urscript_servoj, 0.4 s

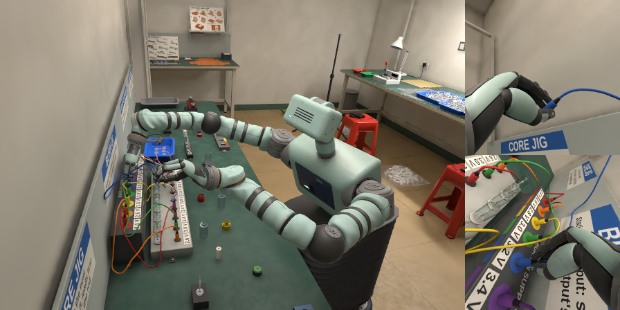R joints 112 68 -74 53 136 -77 -36, 755 -333 160, 27 -16 -95, 51 86 0, 0, tips 12 31 104, 20 45 105, 5 43 104. L joints 108 43 -60 91 11 -78 128, 754 18 340, 92 -29 -27, -36 -30 -88, 7, tips 13 -29 104, 20 -48 105, 5 -49 105. Torso joints 73. Base. Camera 956 679 747, -47 -76 -45, -86 51 5
servoj([1.9633, 1.1948, -1.2884, 0.9165, 2.3799, -1.3358, -0.6327]) # right
rq_move(253) # right
set_thumb([0.012, 0.031, 0.104]) # right
set_index([0.020, 0.045, 0.105]) # right
set_middle([0.005, 0.043, 0.104]) # right
servoj([1.8914, 0.7563, -1.0421, 1.5933, 0.1853, -1.3651, 2.2381]) # left
rq_move(233) # left
set_thumb([0.013, -0.029, 0.104]) # left
set_index([0.020, -0.048, 0.105]) # left
set_middle([0.005, -0.049, 0.105]) # left
set_torso([0.073])
set_base([0.000, 0.000, 0.0000])

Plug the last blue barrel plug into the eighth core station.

servoj([1.9576, 1.1910, -1.2866, 0.9104, 2.3794, -1.3326, -0.6395]) # right
rq_move(255) # right
set_thumb([0.013, 0.041, 0.101]) # right
set_index([0.018, 0.037, 0.103]) # right
set_middle([0.004, 0.039, 0.103]) # right
servoj([1.8915, 0.7556, -1.0424, 1.5921, 0.1848, -1.3645, 2.2383]) # left
rq_move(255) # left
set_thumb([0.015, -0.045, 0.098]) # left
set_index([0.018, -0.039, 0.101]) # left
set_middle([0.005, -0.041, 0.102]) # left
